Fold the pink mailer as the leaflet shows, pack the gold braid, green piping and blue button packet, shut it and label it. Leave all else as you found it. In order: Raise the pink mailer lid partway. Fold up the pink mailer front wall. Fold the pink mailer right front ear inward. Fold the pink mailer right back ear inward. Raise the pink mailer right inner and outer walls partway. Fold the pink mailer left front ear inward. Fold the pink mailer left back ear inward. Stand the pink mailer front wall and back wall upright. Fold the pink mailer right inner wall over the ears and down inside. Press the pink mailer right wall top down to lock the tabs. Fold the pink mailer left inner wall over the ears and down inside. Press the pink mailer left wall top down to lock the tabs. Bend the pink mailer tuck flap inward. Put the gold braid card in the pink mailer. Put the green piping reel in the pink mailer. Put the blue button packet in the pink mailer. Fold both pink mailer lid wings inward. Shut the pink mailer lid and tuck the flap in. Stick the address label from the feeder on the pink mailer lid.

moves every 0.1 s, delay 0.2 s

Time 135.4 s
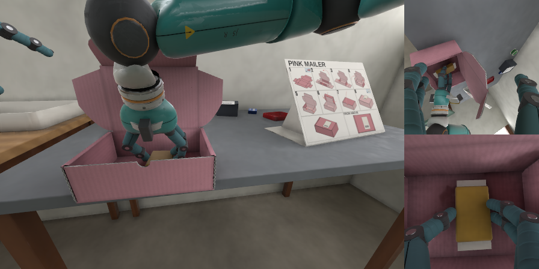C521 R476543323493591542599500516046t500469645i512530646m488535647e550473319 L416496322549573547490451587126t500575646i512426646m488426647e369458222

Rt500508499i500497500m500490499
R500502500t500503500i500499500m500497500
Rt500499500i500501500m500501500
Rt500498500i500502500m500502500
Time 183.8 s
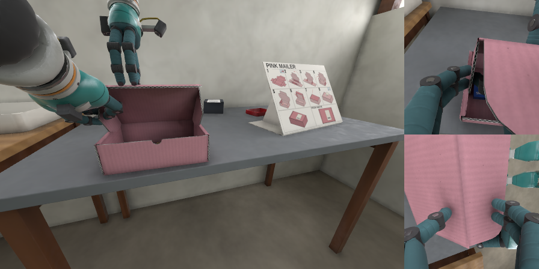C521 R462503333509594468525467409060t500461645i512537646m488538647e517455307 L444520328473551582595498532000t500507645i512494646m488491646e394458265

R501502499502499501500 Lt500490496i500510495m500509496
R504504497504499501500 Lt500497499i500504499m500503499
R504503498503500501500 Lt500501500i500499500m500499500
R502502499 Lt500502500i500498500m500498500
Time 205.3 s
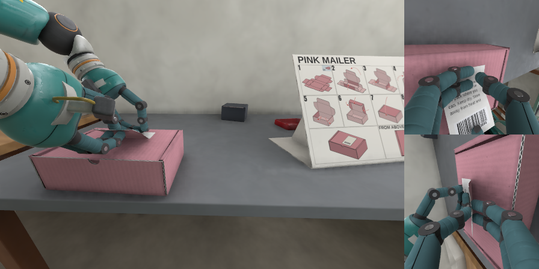C521 R459524313504556583497583444000t500492645i512506646m488507646e508449300 L460529334554584499584446496001t500514646i512496643m488496643e400461270

Rt500497500i500504500m500503500 Li500483506m500484506
Rt500496500i500505500m500504500 Li500481506m500482506
Rt500491500i500511500m500510500 Li500480507m500480506
Ri500511500m500510500 Li500478507m500479507
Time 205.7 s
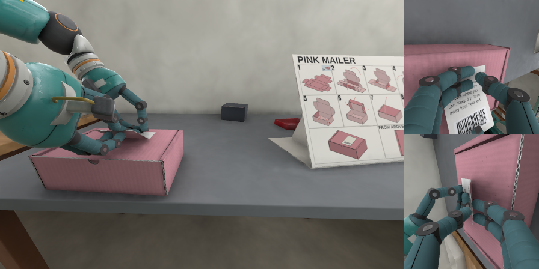C521 R459524313504556583497583444002t500490645i512509647m488510646e508449300 L460529334554584499584446496001t500514646i512496643m488496643e400460270

Ri500511500m500509500 Li500477507m500478507
Ri500507499m500506499 Li500475507m500476507
Rt500498500 Li500474507m500475507
Rm500501499 Li500473507m500474507
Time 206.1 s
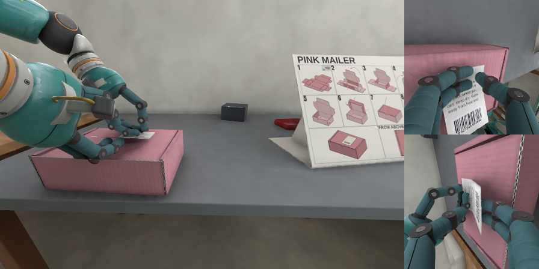C521 R459523313504556583497583444022t500482645i512521647m488522647e508449300 L461529334554584499584446496003t500514646i512494644m488494644e400460270

Rt500499501i500500499m500499500 Li500472507m500473507
Ri500499500m500497501 Li500471507m500473507
Ri500498500m500496501 Li500471507m500472507
Ri500497500m500496500 Li500470507m500471507
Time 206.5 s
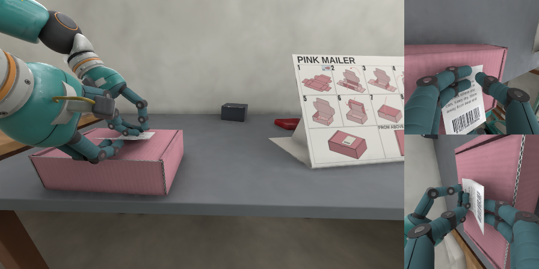C521 R459523313504556583497583444025t500481645i512522646m488523646e508449300 L461529334555584499584445496005t500514646i512492644m488492644e400460270

Ri500497500m500496500 Li500469507m500471507
R500501500m500498500 Li500469508m500470507
R499501497i500498501 Li500468507m500469507
R499500493 L497519499i500467507m500469507
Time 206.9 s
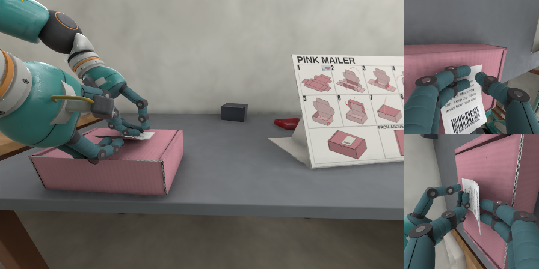C521 R459523313504556583497583444022t500481646i512520646m488519647e508449300 L461528335555584499583445496006t500514646i512491645m488490645e400460270

R498499490i500499500 Lm500469507
R498498485 Li500467507m500468507
R498497479e490496490 Li500466507
R497492471e485484481 Lm500468506
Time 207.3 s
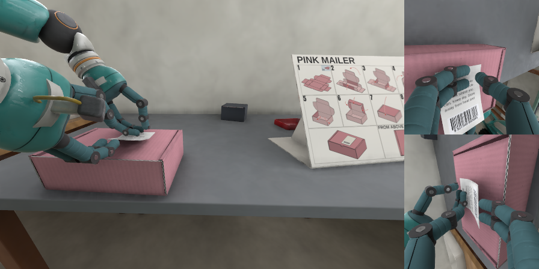C521 R459523307504556583497583444021t500481646i512518647m488518647e506449298 L461528335555583499583445495008t500514646i512489646m488489646e400460270

R496489468e482478473 Li500466506m500468506e502506502
R497493479e487484480
R499498494
Li500466505m500468505
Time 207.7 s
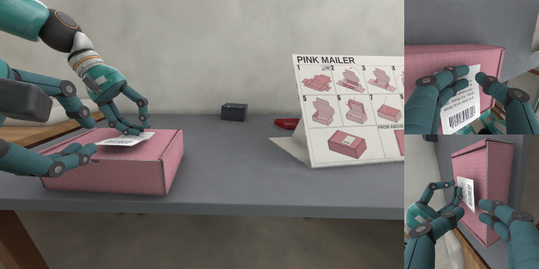C521 R458519296504555583497583445020t500481646i512518646m488518647e500444291 L462528335555583499583445495009t500514646i512488647m488488647e400460270

hold
hold
hold
R498501504
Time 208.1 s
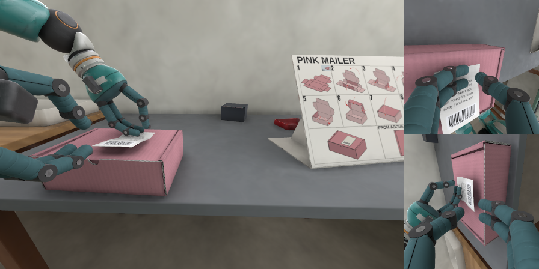C521 R459519295504556583497583444020t500481646i512518646m488518647e499442289 L462528335555583499583445495009t500514646i512488647m488488647e400460270

R497502505 Li500465505m500467505
hold
R499501503
hold
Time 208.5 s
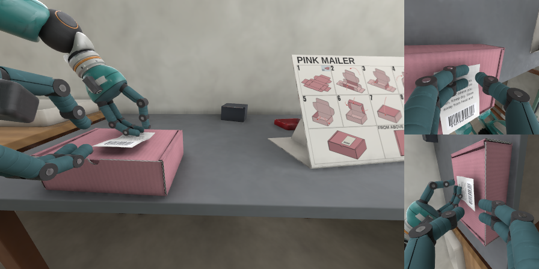C521 R458519296504556583497583444020t500481646i512518646m488518647e499442289 L462528335555583499583445495009t500514646i512488647m488488647e400460270

hold
L497512499
L498502497i500464505
L496496489i500467504
L494494480i500473502m500476502
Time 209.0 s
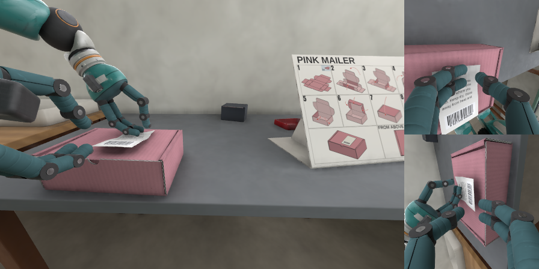C521 R458519296504556583497583444020t500481646i512518646m488518647e499442289 L462527334555583498583445495014t500514646i512483648m488483648e400459270

L495500474i500482501m500485501
L497508475i500491500m500493500
L498516484i500496500m500499500
L498523492i500501500m500503500
